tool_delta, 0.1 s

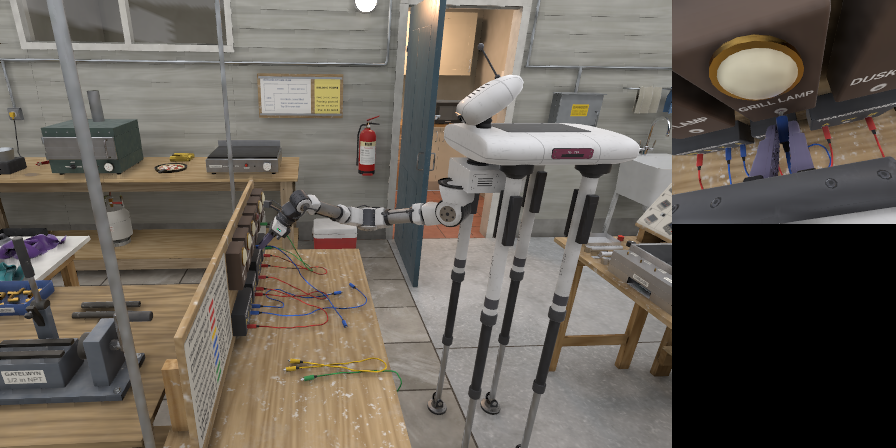R -266 649 1392, -65 76 -5, -5 2 100, 13. Base. Camera 889, 0 37 93, 100 -1 0

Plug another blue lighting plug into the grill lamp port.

R507500506500500500487 B500500500
